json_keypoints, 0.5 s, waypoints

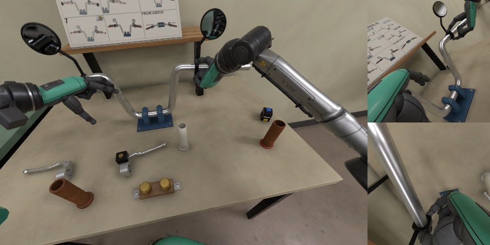R 634 96 258, 67 74 -5, -1 -5 -100, 17, tips 16 27 124, 15 72 125, 6 45 63, -10 43 55, -22 42 51. L 422 351 220, 44 -16 -88, -83 30 -47, 96, tips 15 10 124, 24 -103 125, 7 -103 125, -10 -40 66, -22 -39 60. Base. Head 14 34. Camera 167 22 460, 68 20 -71, 24 -97 -5
{"right": {"points": [553.9, 7.1, 263.0, 634.4, 97.0, 275.9, 633.9, 95.3, 239.2], "thumb": [15.9, 26.7, 123.8], "index": [15.4, 72.2, 125.1], "middle": [6.4, 44.7, 62.8], "ring": [-10.1, 43.3, 55.4], "little": [-22.1, 42.1, 50.5]}, "left": {"points": [369.6, 370.3, 326.4, 373.7, 368.1, 193.2, 470.3, 333.5, 247.3], "thumb": [15.4, 9.8, 123.6], "index": [23.7, -103.2, 125.2], "middle": [6.8, -103.3, 125.4], "ring": [-10.1, -39.9, 66.1], "little": [-21.7, -39.4, 59.5]}, "base": [0.0, 0.0, 0.000], "head": [0.249, 0.602]}

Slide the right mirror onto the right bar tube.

{"right": {"points": [553.3, 10.6, 262.1, 633.3, 100.4, 268.5, 633.0, 99.6, 246.6], "thumb": [19.9, 66.7, 104.8], "index": [21.7, 31.5, 107.1], "middle": [6.5, 44.8, 62.8], "ring": [-10.2, 43.6, 55.3], "little": [-21.7, 42.1, 50.5]}, "left": {"points": [371.2, 369.4, 327.1, 373.7, 368.2, 193.9, 470.7, 332.6, 246.5], "thumb": [15.4, 10.0, 124.3], "index": [23.6, -103.2, 125.4], "middle": [6.7, -104.2, 125.3], "ring": [-10.1, -39.8, 66.0], "little": [-21.5, -39.4, 59.6]}, "base": [0.0, -0.2, -0.001]}
